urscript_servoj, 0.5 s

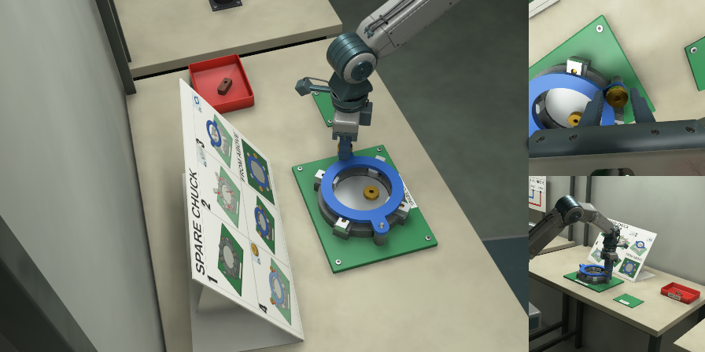R joints 32 40 42 91 -29 60 -147, 609 -34 79, 0 0 -100, -26 -96 0, 38. Torso joints 482. Base. Camera 781 741 938, 0 -64 -77, -100 8 -6
servoj([0.5508, 0.6941, 0.7247, 1.5898, -0.5044, 1.0544, -2.5620])
rq_move(166)
set_torso([0.482])
set_base([0.000, 0.000, 0.0000])

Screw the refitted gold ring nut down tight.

servoj([0.5842, 0.7162, 0.7834, 1.5873, -0.5520, 1.0741, -2.8048])
